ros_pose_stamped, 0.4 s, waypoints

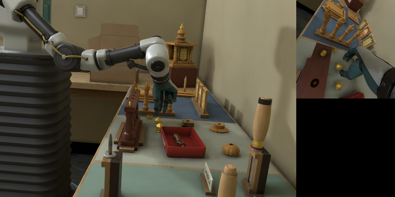R 591 -242 841, 0 0 -100, 34 94 0, 38, tips 15 20 124, 24 73 125, 6 73 125, -10 40 66, -22 39 59. Base. Camera 568 -1233 1117, -2 97 -23, 100 4 7
pose: {position: {x: 0.5908, y: -0.2424, z: 0.8407}, orientation: {x: 0.175, y: 0.985, z: -0.001, w: 0.002}}
gripper: {position: 0.0377}
thumb: {thumb_x: 0.0148, thumb_y: 0.0205, thumb_z: 0.1244}
index: {index_x: 0.0241, index_y: 0.0731, index_z: 0.1253}
middle: {middle_x: 0.0065, middle_y: 0.0732, middle_z: 0.1255}
ring: {ring_x: -0.0097, ring_y: 0.0400, ring_z: 0.0658}
little: {little_x: -0.0217, little_y: 0.0390, little_z: 0.0593}
base: {forward: 0.0000, left: 0.0000, turn_left: 0.000}

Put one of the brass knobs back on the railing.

pose: {position: {x: 0.5897, y: -0.2433, z: 0.8022}, orientation: {x: 0.175, y: 0.985, z: -0.001, w: 0.002}}
gripper: {position: 0.0376}
thumb: {thumb_x: 0.0151, thumb_y: 0.0201, thumb_z: 0.1244}
index: {index_x: 0.0241, index_y: 0.0735, index_z: 0.1254}
middle: {middle_x: 0.0065, middle_y: 0.0733, middle_z: 0.1255}
ring: {ring_x: -0.0097, ring_y: 0.0404, ring_z: 0.0657}
little: {little_x: -0.0215, little_y: 0.0390, little_z: 0.0587}
